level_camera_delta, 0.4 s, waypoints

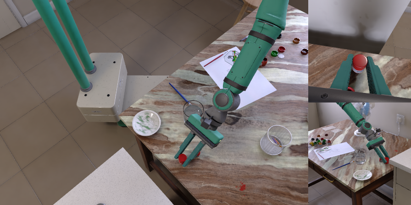R 36 903 298, -55 67 -50, -67 0 74, 30. Camera 944, -6 85 52, 100 7 0

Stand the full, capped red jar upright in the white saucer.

R409464610500478501495
